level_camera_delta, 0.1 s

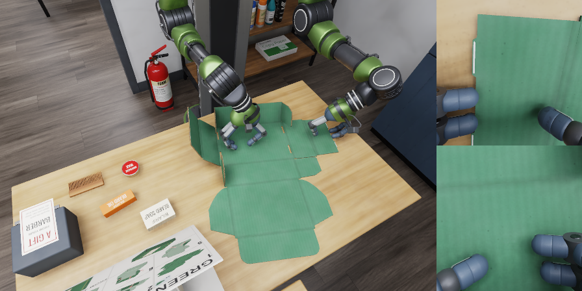R 84 674 462, -2 93 -36, -99 -7 -13, 36, tips 0 -25 125, 12 25 130, -12 31 127. L 357 673 512, -14 99 -3, -98 -14 -12, 46, tips 0 31 130, 12 -32 131, -12 -32 131. Base. Camera 1517, 1 82 57, 100 -1 0

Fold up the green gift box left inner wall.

R497517502501500501501t500499503i500500500m500497503 L497500499500500500499t500500500i500502500m500502500 B500500500
